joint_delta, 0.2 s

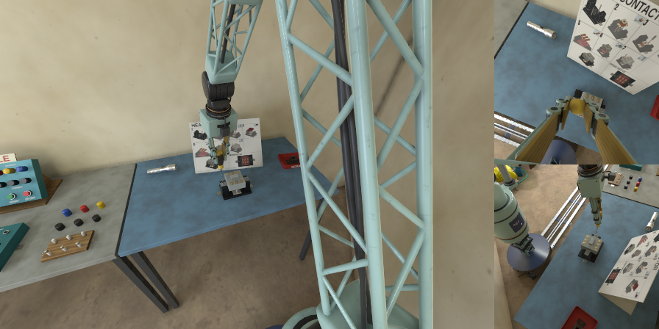R joints -5 23 115 0 29 -8, 743 65 240, 22 2 -97, 22 -98 3, 31. Torso joints 143. Base. Head -20 38. Camera 61 181 725, 74 -27 -61, -34 -94 0

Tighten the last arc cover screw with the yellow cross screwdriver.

R488503496450506683469 B500500500
